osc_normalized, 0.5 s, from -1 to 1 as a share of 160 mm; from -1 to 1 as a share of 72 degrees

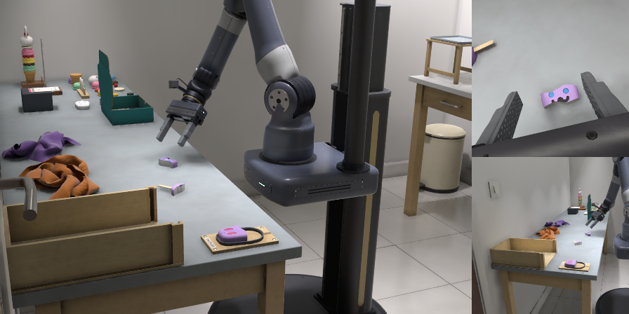R 357 -157 827, 61 38 -69, 52 -85 -1, 72. Base. Camera 803 1480 1321, -35 -89 -31, -93 36 1

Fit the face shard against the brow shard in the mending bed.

[0.079, 0.011, -0.287, 0.000, 0.000, 0.000, -0.32, 0.000, 0.000, 0.000]
